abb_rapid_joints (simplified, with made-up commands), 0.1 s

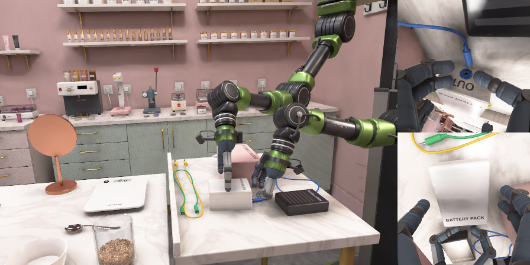R joints -11 43 59 30 -76 128, 729 -61 84, 0 0 -100, -46 -89 0, 102, tips 0 -60 146, 12 60 147, -12 59 146. L joints -20 23 83 -20 -82 -92, 649 -18 35, 19 -43 -88, 51 81 -28, 24, tips 0 21 130, 12 -20 130, -12 -20 131. Torso joints 664. Base. Camera 1125 576 401, -43 -87 -24, -89 45 -3
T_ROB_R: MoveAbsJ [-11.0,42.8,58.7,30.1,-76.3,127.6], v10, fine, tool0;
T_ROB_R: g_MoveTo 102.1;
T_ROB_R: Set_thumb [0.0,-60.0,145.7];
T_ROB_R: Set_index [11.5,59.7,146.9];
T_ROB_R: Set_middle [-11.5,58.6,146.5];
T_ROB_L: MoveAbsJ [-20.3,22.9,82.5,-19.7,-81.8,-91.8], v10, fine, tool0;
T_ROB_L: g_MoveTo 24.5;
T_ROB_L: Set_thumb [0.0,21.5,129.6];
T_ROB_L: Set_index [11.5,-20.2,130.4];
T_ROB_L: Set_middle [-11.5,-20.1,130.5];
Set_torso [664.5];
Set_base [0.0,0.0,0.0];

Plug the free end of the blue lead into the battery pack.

T_ROB_R: MoveAbsJ [-8.1,43.2,62.5,28.7,-81.6,130.0], v200, fine, tool0;
T_ROB_R: g_MoveTo 81.7;
T_ROB_R: Set_thumb [0.0,-49.0,145.7];
T_ROB_R: Set_index [11.5,48.7,147.0];
T_ROB_R: Set_middle [-11.5,46.6,146.5];
T_ROB_L: MoveAbsJ [-21.3,24.5,80.8,-22.2,-84.4,-92.4], v100, fine, tool0;
T_ROB_L: g_MoveTo 24.7;
T_ROB_L: Set_thumb [0.0,21.2,129.5];
T_ROB_L: Set_index [11.5,-19.8,129.8];
T_ROB_L: Set_middle [-11.5,-19.6,130.4];
